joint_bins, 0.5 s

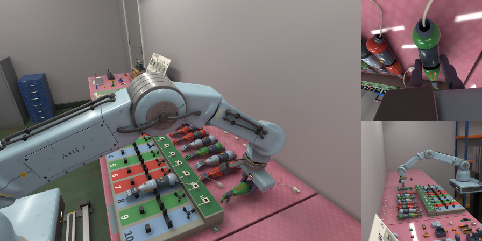R joints 5 65 7 59 -10 68 -28, 730 16 15, -2 24 -97, 4 -97 -24, 33. Torso joints 513. Base. Camera 347 -388 492, 34 83 -44, 92 -39 -3

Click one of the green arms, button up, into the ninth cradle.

159 148 163 107 152 159 90 4 128 128 128 128
